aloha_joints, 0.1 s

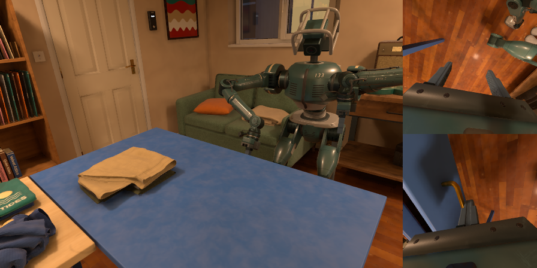R joints 89 33 -117 104 -132 60 2, 521 -143 683, 50 -3 -87, -87 4 -50, 0. L joints 123 60 -111 127 107 -87 -18, 350 232 884, 0 1 -100, -99 -15 0, 80. Torso joints 241. Base. Camera 1533 423 1311, -71 -59 -37, -62 78 -6
[2.140, 1.052, -1.937, 2.212, 1.863, -1.527, -0.317, 0.72, 1.546, 0.582, -2.043, 1.808, -2.307, 1.053, 0.026, 0.00, 0.241, 0.000, 0.000, 0.000]

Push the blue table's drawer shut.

[2.138, 1.051, -1.938, 2.211, 1.862, -1.525, -0.318, 0.72, 1.541, 0.561, -2.032, 1.737, -2.321, 1.030, 0.008, 0.00, 0.241, 0.000, 0.000, 0.000]
